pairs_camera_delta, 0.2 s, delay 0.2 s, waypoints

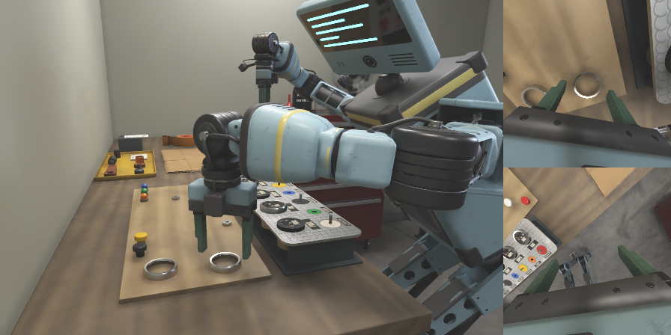R 46 -219 1221, 0 97 24, 18 -23 96, 110. L -50 145 622, 0 97 24, 95 7 -30, 75. Base. Camera 1152, 0 -97 -24

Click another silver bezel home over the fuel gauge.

L: position x=+1 y=+19 z=+7 rotation rx=+0.0 ry=-0.1 rz=+0.4 | base forward=+0 left=+0 turn_left=+0.0
